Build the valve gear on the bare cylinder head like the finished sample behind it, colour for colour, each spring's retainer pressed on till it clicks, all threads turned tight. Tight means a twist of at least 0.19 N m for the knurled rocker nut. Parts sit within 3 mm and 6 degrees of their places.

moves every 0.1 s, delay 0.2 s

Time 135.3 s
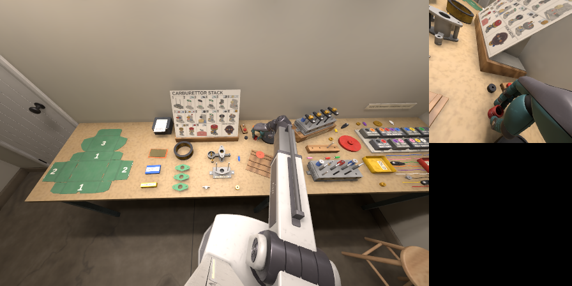C555 R573698406500600500421500562019t515528622i524561623m507562623r492532578l482532570e590643368

Rm500492497r500499496l502499496
Rt501514495i499493498m500491496r500499496l501499496
Rt501515495r500499496l501499496
Rr500499496l501499496
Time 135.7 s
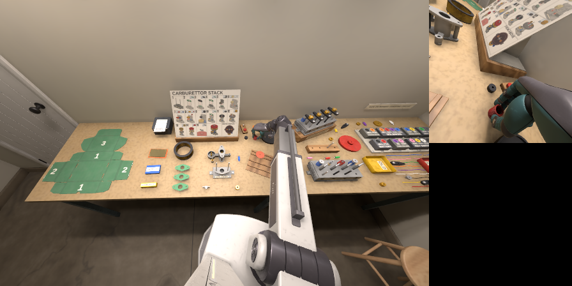C555 R573698406500600500421500562016t515530622i524562623m506561623r492530574l483531565e590643368

Rr500499496
Rr500499496l500500498
Ri499493499r500499496
Rt501516495m500491497r500499496l500501499
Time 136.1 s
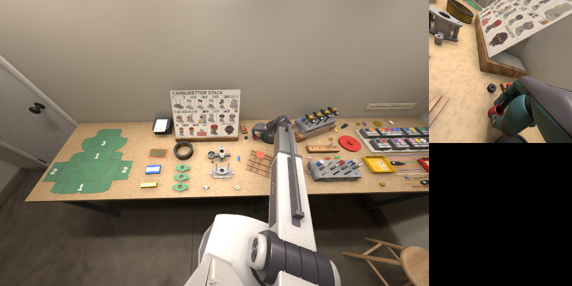C555 R573698406500600500421500562016t515531622i524562622m506561623r492529569l484530560e590643368

R501499500t501516494i499492498r500500496l500501499
R501493500t501517494m499490496l500501499
R501486500
R501479499r500500497
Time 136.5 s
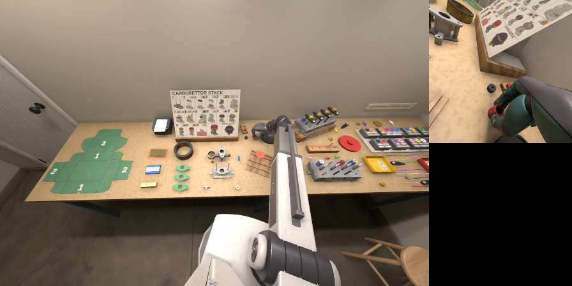C555 R573697406500600500421500562016t515531622i524561623m507561624r492528566l483530557e590643368

R503472499
R508462496
R514456492
R522458488t501518494i498492498m500489496
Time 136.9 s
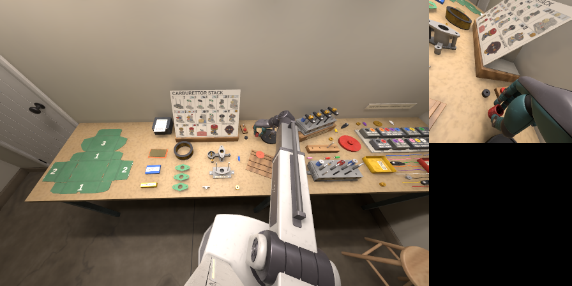C555 R574687405500600500421500562015t515531622i524561623m506561623r492528564l483531557e590636368

R529463484t501519493i498491498m500489495
R536471480
R541479477
R543487476
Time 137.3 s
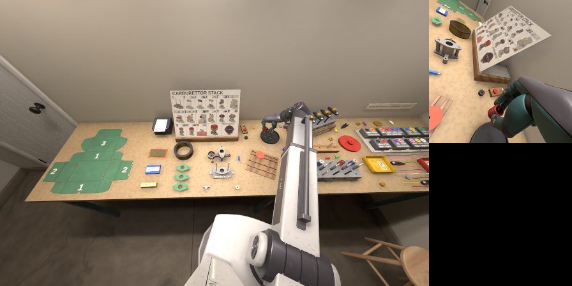C555 R584669399500600500422500562015t515531622i523561623m506561623r492528564l483531557e597620363

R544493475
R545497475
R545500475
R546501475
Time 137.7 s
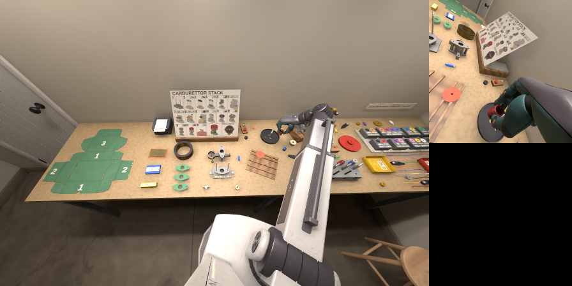C555 R603663388500600500422500562015t515530622i523561623m506561623r492528564l483531557e613615353

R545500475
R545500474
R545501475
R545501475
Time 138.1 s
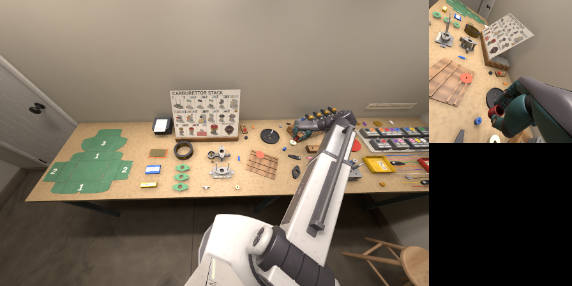C555 R623663376500600500422500562015t515530622i523561623m506561623r492528564l483531557e630614344

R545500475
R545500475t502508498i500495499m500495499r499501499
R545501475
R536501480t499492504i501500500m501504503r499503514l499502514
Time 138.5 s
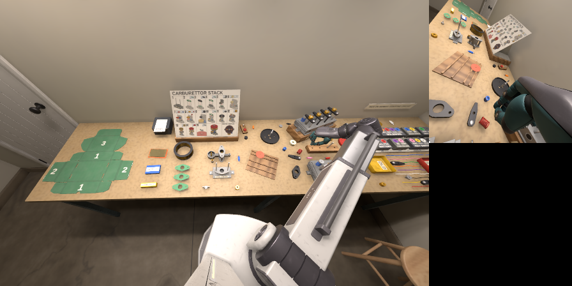C555 R643664365500600500422500562000t515545617i522554621m506552620r492528564l483531557e647614335

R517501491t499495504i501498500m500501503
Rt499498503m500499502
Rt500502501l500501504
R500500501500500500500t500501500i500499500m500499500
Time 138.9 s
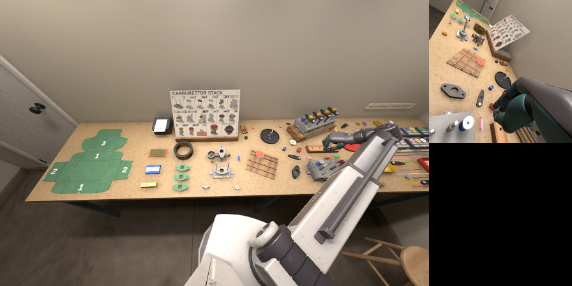C555 R655664358500600500422500562000t515540621i524553621m506554622r492531575l482532567e659615329

R498500503t500501499m500499499
R489502513t500495500i500506501m500506500
R479505524500501500500t500485501i501517503m500517501
R472507533t500480500i501519502m500522500
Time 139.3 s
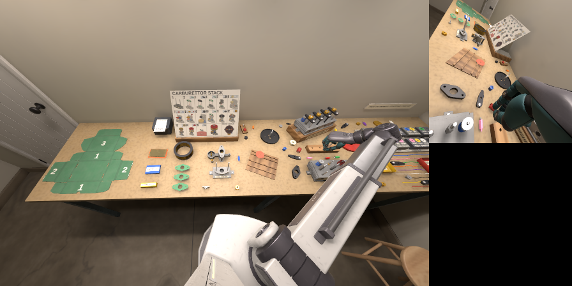C555 R654664359500600500422500562000t515541622i524552620m506552623r491532579l482532570e659615329

R470508534500502500500i499516501
R476510527
R485511517t500497500
R493506509
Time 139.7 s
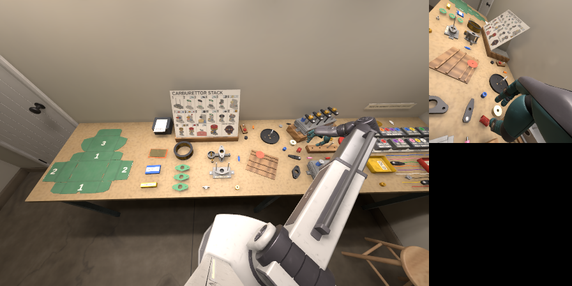C555 R643667371500600499423500563034t515523622i525571624m506573623r491532579l482532570e649617340

hold
hold
R500505499504500497500
R499511499509500493500
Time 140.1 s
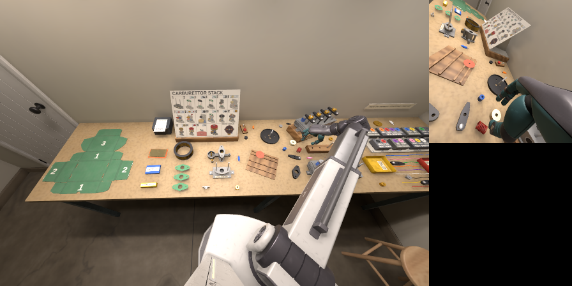C555 R639669376500600500423500564040t515520622i523575623m506575623r491532579l482532570e646619343

R498514498511501491500
R498515498512501490500
R498516498513500489500
R498517498513500489500
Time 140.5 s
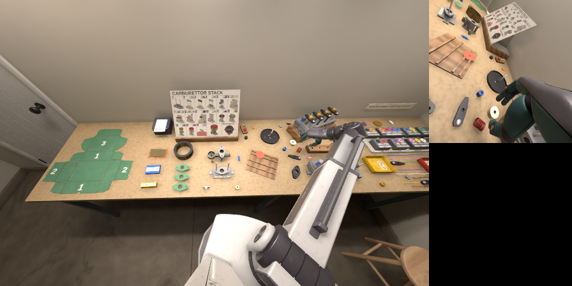C555 R639674376510599513423500564040t515520622i523575623m506575623r491532579l482532570e641623338

R498516498513501489500
R499517498513501489500
R499517498513500489500
R498519499513500489500
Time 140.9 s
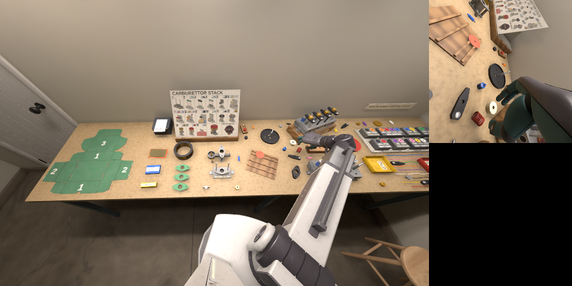C555 R638681375527591532424500565040t515520622i523575623m506575623r491532579l482532570e632630328

R498521499513500489500
R499523498513501489500
R499522498511501491500
R499519499508500493500
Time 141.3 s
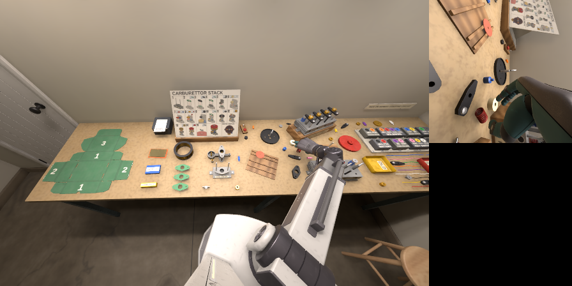C555 R638689375541577549423500564040t515520622i523575623m506575623r491532579l482532570e625641319

R500511500
hold
hold
hold
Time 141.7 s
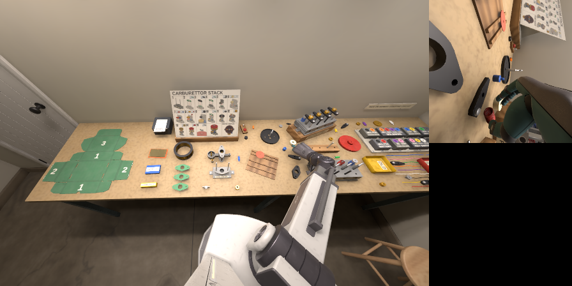C555 R638696375547568556424499565040t515520622i523575623m506575623r491532579l482532570e621651314

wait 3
R501501501
R502503502
R503505503500499499500
R504505503
R504504503
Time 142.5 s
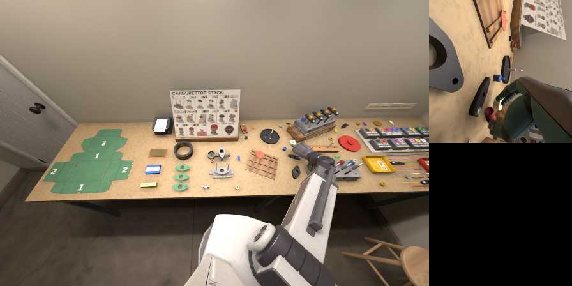C555 R638696375547568556424500565040t515520622i523575623m506575623r491532579l482532570e621652315

R503504503
R503504503
R503504503500499500500
R503504503
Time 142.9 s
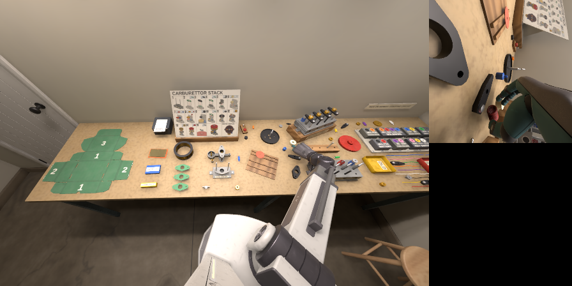C555 R640698377547568556423500564040t515520622i523575623m506575623r491532579l482532570e623653316

R503505504
R503505504
R503504503
R502502502
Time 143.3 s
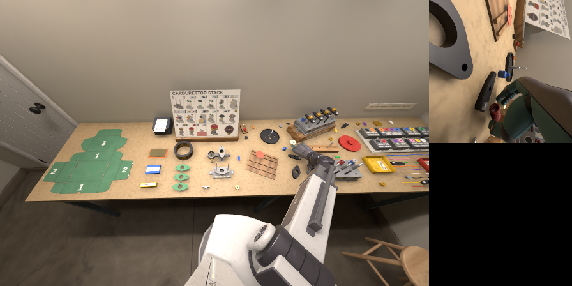C555 R641700378547568557422500563040t515520622i523575623m506575623r491532579l482532570e624655317

R501501501
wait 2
Rt500502500i500497500m500499500
Rt500505500i500493500m500496500
Rt500505500i500493500m500495500
Rt500505500i500493500m500495500
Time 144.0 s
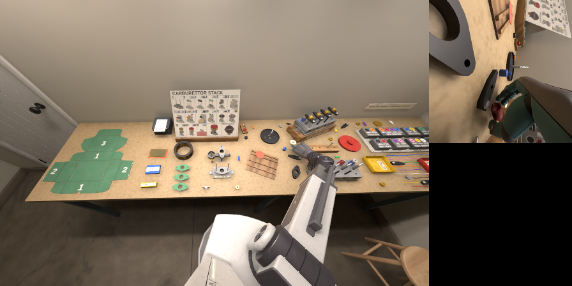C555 R642701378547568557423500563039t515521622i523574623m506575623r491532579l482532570e625656318

Rt500504500i500493499m500495500
Rt500504500i500492499m500495500
Rt500504500m500495500
Rt500499500i500501500m500495500
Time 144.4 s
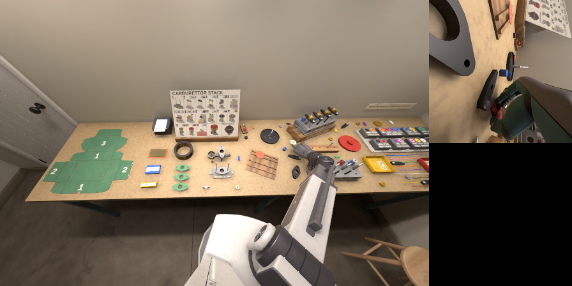C555 R642701378547568557423500563025t515527622i523565623m506569623r491532579l482532570e625656318

Rm500495500
Rm500495500
Rm500495500
Rt500502500i500501500m500499500
